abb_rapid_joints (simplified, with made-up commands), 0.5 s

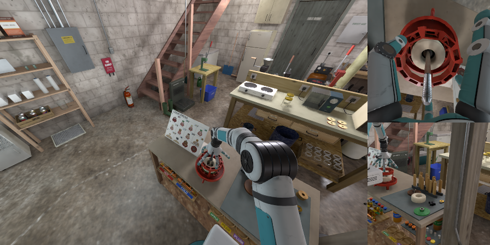R joints -42 48 83 0 49 -12, 521 418 182, 0 0 -100, 59 81 0, 139, tips 0 -80 147, 111 -36 131, 45 62 147, -45 62 147, -111 -36 131. Torso joints 799. Base. Camera 7 245 954, 57 49 -66, 65 -76 0
MoveAbsJ [-42.1,48.3,82.9,0.1,48.7,-11.9], v10, fine, tool0;
g_MoveTo 139.4;
Set_thumb [0.0,-79.7,147.1];
Set_index [111.2,-36.1,130.6];
Set_middle [45.4,62.2,146.8];
Set_ring [-44.8,62.0,147.0];
Set_little [-111.2,-36.0,130.6];
Set_torso [799.3];
Set_base [0.0,0.0,0.0];

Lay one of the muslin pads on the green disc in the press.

MoveAbsJ [-42.5,42.1,86.8,0.1,51.0,-32.7], v100, fine, tool0;
g_MoveTo 156.2;
Set_thumb [0.0,-86.3,147.0];
Set_index [112.2,-37.0,129.2];
Set_middle [50.4,69.2,146.8];
Set_ring [-50.8,70.0,147.0];
Set_little [-113.1,-36.6,129.5];
Set_base [0.0,-0.1,0.0];
